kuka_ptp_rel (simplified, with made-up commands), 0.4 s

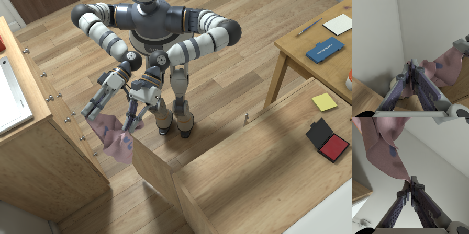R joints 147 -5 58 75 54 80 -20, 616 -36 1151, 93 -37 -9, 28 50 82, 1. L joints 141 33 73 90 71 45 54, 623 91 1109, 86 -28 -44, -32 -95 -1, 3. Torso joints 410. Camera 1015 395 1866, -50 -19 -84, -20 97 -10

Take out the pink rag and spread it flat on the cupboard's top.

R: PTP_REL {A1 -0.08, A2 -0.11, A3 0.00, A4 -0.20, A5 0.00, A6 -0.03, A7 -0.08}
R: GRIP(0.8)
L: PTP_REL {A1 -0.07, A2 0.06, A3 0.02, A4 -0.05, A5 0.04, A6 -0.06, A7 -0.11}
L: GRIP(4.7)
